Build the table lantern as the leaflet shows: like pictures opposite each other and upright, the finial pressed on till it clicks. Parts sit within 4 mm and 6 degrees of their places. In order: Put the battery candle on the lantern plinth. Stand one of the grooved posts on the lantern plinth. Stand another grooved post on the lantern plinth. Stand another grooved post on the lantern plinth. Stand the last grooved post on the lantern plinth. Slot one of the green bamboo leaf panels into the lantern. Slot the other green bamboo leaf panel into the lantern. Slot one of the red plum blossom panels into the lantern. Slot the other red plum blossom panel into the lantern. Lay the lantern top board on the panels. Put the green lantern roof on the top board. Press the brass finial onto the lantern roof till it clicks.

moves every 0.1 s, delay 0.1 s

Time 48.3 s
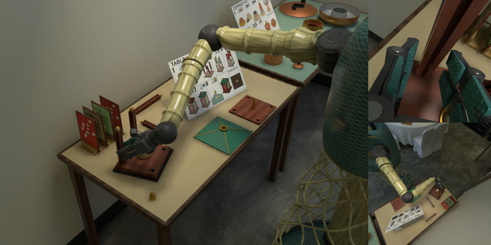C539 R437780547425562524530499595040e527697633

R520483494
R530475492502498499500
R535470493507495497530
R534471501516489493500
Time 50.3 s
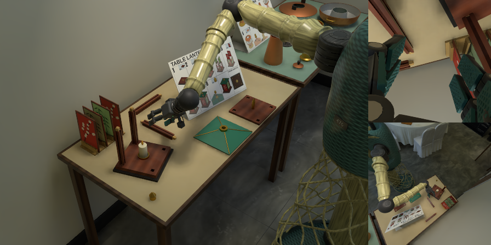C539 R471776593444574537424471442070e556677665

R508530529518477485500
R502528524510486491500e506506503
R497521515504495496500e501507500
R497510506e498502499
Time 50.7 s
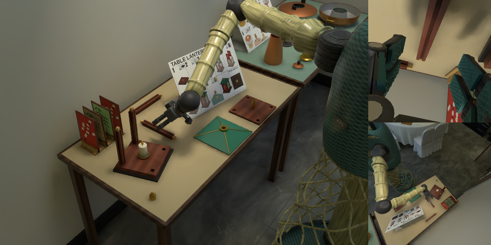C539 R473788604448576538440499420070e558679666

R499502500
hold
hold
hold
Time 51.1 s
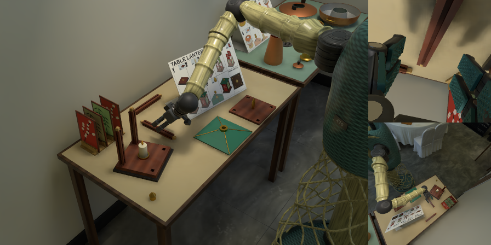C539 R472789605448576538441500420070e558679666

R494504505500500500478
R488510510
R487514511
R488516510
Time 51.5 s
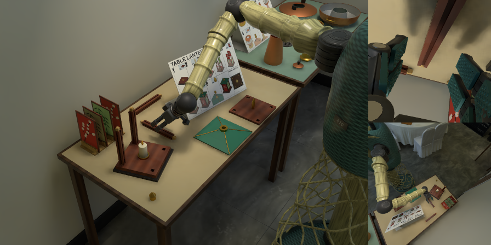C539 R468792608448576538441500420049e556679665

R491516507
R494513504
R497507502
hold
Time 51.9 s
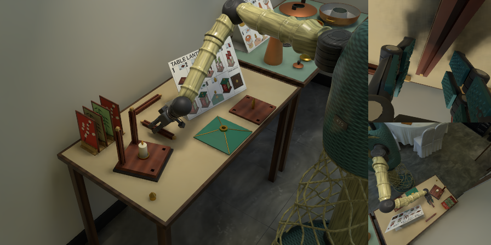C539 R465799611448576538441500420048e553680663

hold
R501499499500500500460
R500499499500500500460
R500499500500500500460
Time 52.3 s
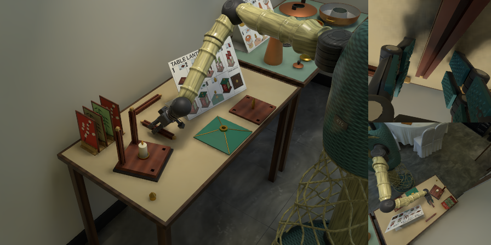C539 R465799611448576538441500420040e553680663

R501499500500500500470
hold
hold
hold
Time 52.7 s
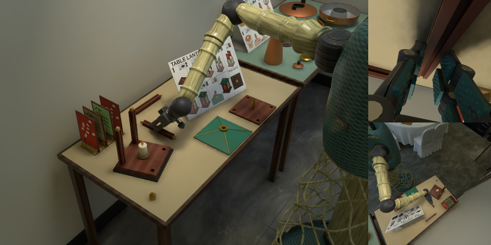C539 R465799611448576538441500420022e553680663

hold
R500486499500501501500
R500472496498503502500
R501459488491512508500
R503452480484521514500
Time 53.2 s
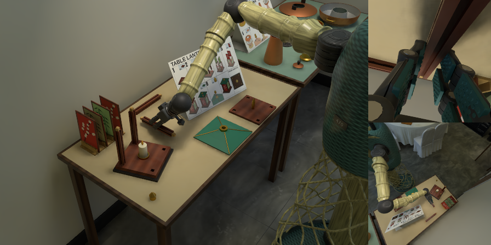C539 R465789609447576538434492425022e557678666

R503455474479527518500
R502463472476530519500
R501468469474532520500
R502471467473532520500
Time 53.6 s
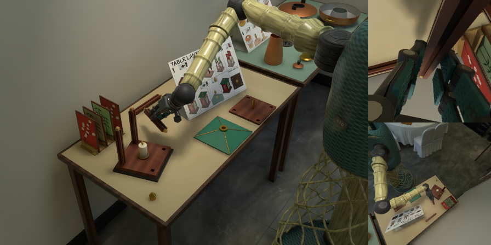C539 R466772597442574536418451469022e559677667

R503474465472531520500
R503476463471530520500e490503492
R503478462471530519500
R504482461470530518500
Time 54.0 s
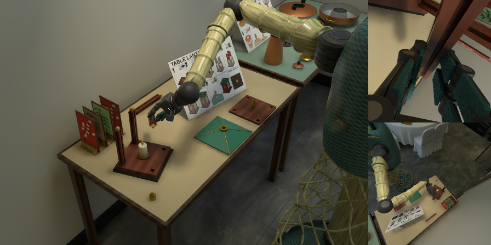C539 R467761581437571532437429532022e554677663

R503485459469529518500
R504489458469529518500
R504493457469529517500
R504496456468528516500
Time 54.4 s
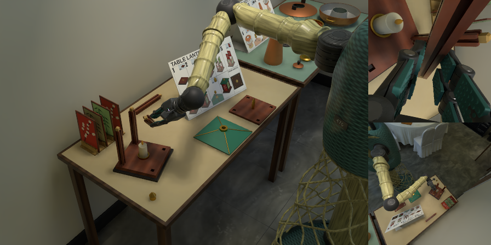C539 R469756563432568529480446582022e544679655

R504500456467527516500
R504506456467526515500e478519476
R504516455472522512500
R504525457480516509500
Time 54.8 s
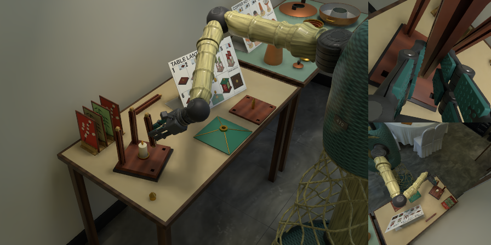C539 R470759544429566524523489597022e533686643

R503527470489508505500
R502524487
R502513498
R502504500500500500500
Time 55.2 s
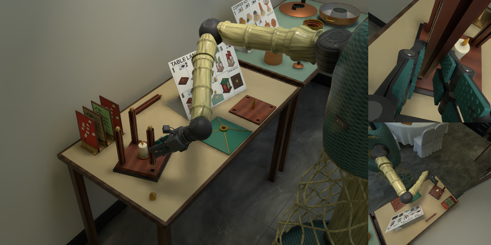C539 R471769537427565523530500595022e528692636

hold
R500499499
hold
hold
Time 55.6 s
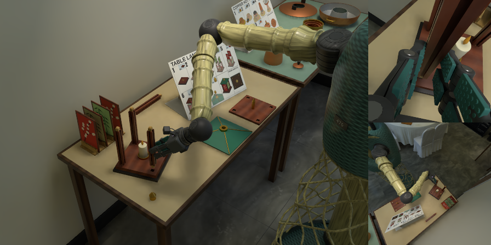C539 R471769536428565523530500595022e528692636

R498504500
R496509501
R497511501
R499510500499500501500
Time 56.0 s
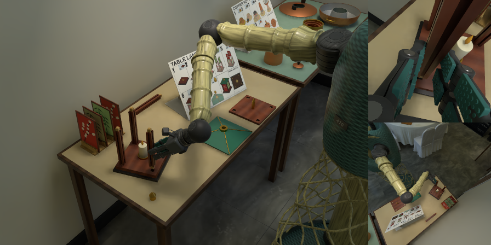C539 R470772537428565523530500595022e528693635

R500510500
R500511500500500500500
R500511500
R500509499
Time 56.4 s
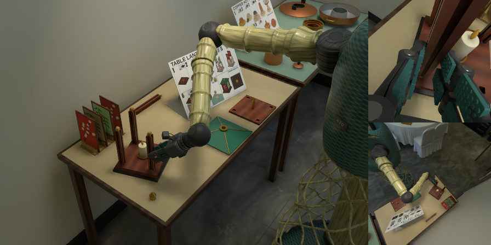C539 R470777537427565523530500595022e527695634

R501505499
hold
hold
R500501500500500499518
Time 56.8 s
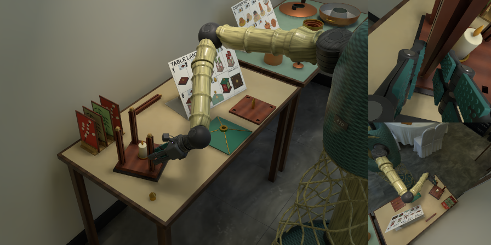C539 R470778537427564523530500595022e527695634

hold
hold
hold
hold
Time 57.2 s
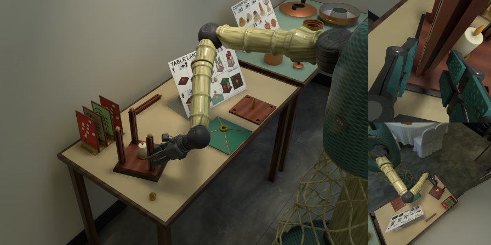C539 R470779537427565523530500595040e527695634

hold
R510491497
R520483494500500500530
R526477494501500500500e503499505
R528477500503498499500e505496507
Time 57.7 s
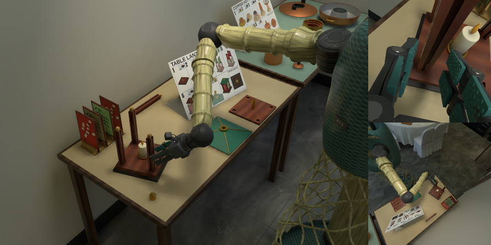C539 R475774535427565523530500595052e528694635

R527481517510491497500e513487520
R523485534518483494500e523480532
R517491543526477491500e529479538
R510495544531473489500e531481536
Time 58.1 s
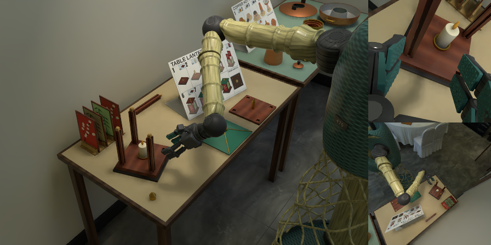C539 R486766545427565522512480597070e536687647

R503498543532471488500
R499500543532470488500
R497501543532470488500
R495502543532471488500
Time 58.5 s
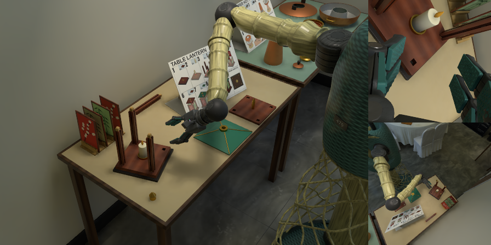C539 R487766564429567522465439572070e551680661

R492503544532472487500
R490503545533475486500
R488504547533483483500
R485505547532491481500
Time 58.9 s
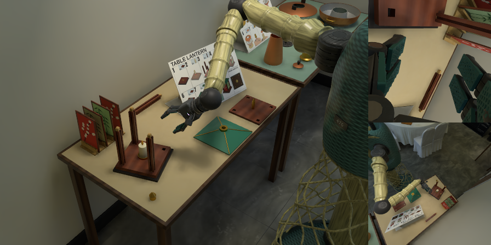C539 R483767583433569528433428517070e562678669

R482506546530496477500
R481506545528499474500
R480506544524500471500e478499485
R478507544519501469500e477502483
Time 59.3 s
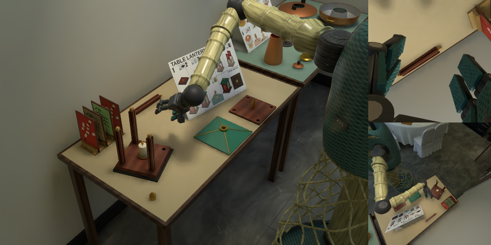C539 R475770604456571554411456485070e556677665

R475509546512507470500
R472509546506516475500
R470509543501526485500
R471510540499533494500
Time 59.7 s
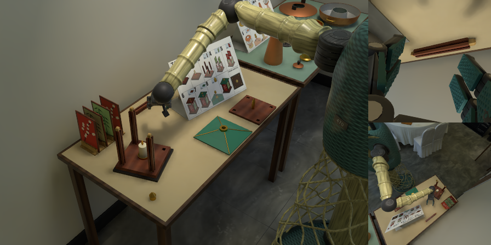C539 R464775625496573568400497497070e544677656

R472511537499536499500
R473512535499536501500
R473515535499531501500
R474518535500525501500e475523467
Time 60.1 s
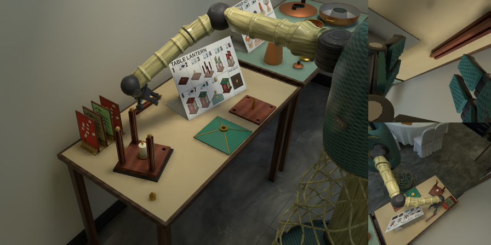C539 R452781642532574559412501548070e532682642

R482519530501516502500
R492518521
R498511512
hold
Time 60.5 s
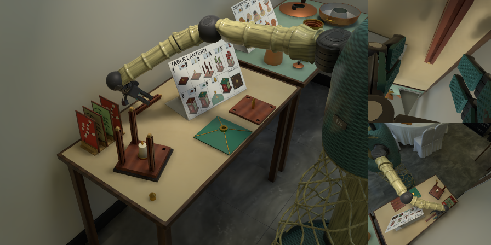C539 R445789654543575551423501564070e527689635

hold
R502497496
hold
hold
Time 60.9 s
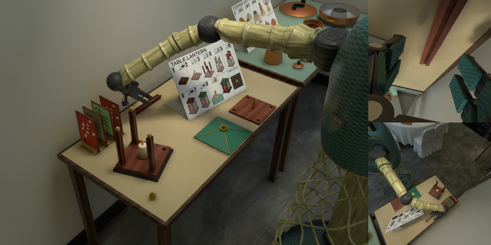C539 R445790655542575552423500563070e527688636

R502497496500501500500
R503497495
R503497494
R503497495
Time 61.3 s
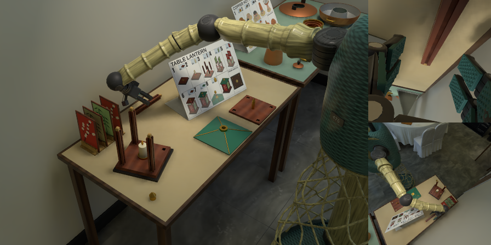C539 R445789654542575551423500564070e528687637

hold
hold
hold
R504506507500499500478
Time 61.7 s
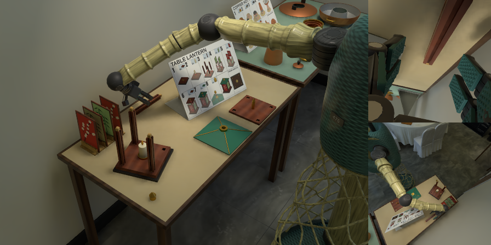C539 R446788653542575551423500564070e528686637

R507512514
R510517518500499499500
R509520516
R507520512500499500500
